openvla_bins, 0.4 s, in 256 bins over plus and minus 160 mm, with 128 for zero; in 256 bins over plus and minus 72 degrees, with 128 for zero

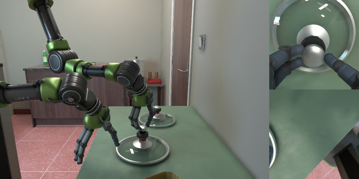R -120 204 662, 1 97 23, -76 16 -62, 126, tips 0 -75 145, 12 74 146, -12 74 146. L 35 148 808, 1 97 24, 81 -15 57, 30, tips 0 24 145, 12 -24 147, -12 -24 147. Base. Camera 447, -1 -97 -23

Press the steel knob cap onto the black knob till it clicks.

128 128 128 128 128 128 255 128 128 128 128 128 128 128 128 128 128 135 129 128 128 128 32 128 128 128 128 128 128 128 128 128 128 128 128
